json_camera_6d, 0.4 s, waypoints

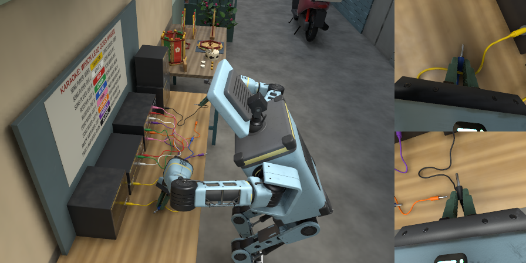R 30 -178 1993, -65 57 50, 9 -60 80, 13. L -169 341 1422, -41 91 8, -78 -40 48, 13. Base. Camera 1934, 4 -80 -60
{"right": {"position": [0.030, -0.178, 1.993], "rotation": [-0.753, -0.567, -0.334, 0.095, -0.595, 0.798], "gripper": 0.013}, "left": {"position": [-0.169, 0.341, 1.422], "rotation": [-0.468, -0.133, -0.874, -0.781, -0.400, 0.479], "gripper": 0.013}, "base": [0.000, 0.000, 0.000]}

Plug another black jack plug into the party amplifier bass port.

{"right": {"position": [-0.101, -0.137, 1.943], "rotation": [-0.752, -0.571, -0.331, 0.094, -0.589, 0.803], "gripper": 0.000}, "left": {"position": [-0.169, 0.341, 1.422], "rotation": [-0.468, -0.133, -0.874, -0.781, -0.400, 0.479], "gripper": 0.000}, "base": [0.000, 0.000, 0.000]}
